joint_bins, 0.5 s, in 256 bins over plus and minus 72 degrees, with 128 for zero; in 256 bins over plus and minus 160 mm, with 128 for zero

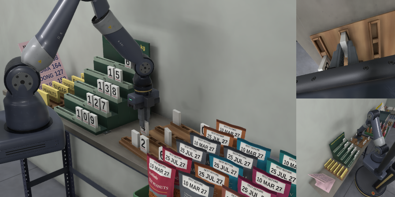R joints 11 43 99 0 37 -111, 463 -77 70, 1 0 -100, 98 18 1, 11. Torso joints 498. Base. Camera -165 -1448 762, 40 84 -37, 90 -43 -2

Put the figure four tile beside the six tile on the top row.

128 116 127 128 140 128 0 128 128 128 128
